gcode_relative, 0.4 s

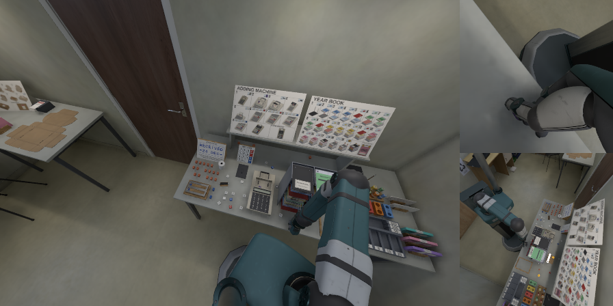R 410 49 31, 51 32 -80, -68 -43 -60, 0, tips 50 48 118, 21 48 122, 6 38 106. Base. Camera -2 219 1077, 46 36 -81, 62 -79 0

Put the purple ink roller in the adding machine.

G91 G1 X-16.6 Y-2.0 Z99.7 A0.0 B0.0 C26.2 S0.0
